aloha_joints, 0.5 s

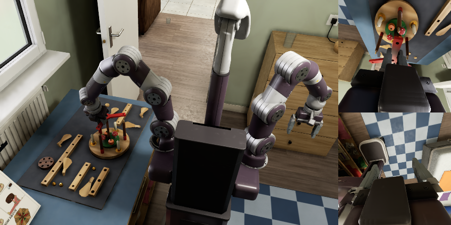R joints 52 0 6 128 1 47 -52, 228 -377 307, 0 0 -100, 0 -100 0, 94. L joints 89 11 22 112 34 41 61, 149 537 226, 37 -3 -93, 6 100 -1, 19. Torso joints 666. Base. Camera -796 49 1166, 75 13 -65, 21 -98 5
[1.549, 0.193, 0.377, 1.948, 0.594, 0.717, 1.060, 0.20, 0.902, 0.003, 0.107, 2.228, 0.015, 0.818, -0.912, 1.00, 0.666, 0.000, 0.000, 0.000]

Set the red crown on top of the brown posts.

[1.549, 0.210, 0.401, 1.946, 0.623, 0.683, 1.022, 0.00, 0.902, 0.003, 0.107, 2.228, 0.015, 0.818, -0.912, 1.00, 0.666, 0.000, 0.000, 0.000]
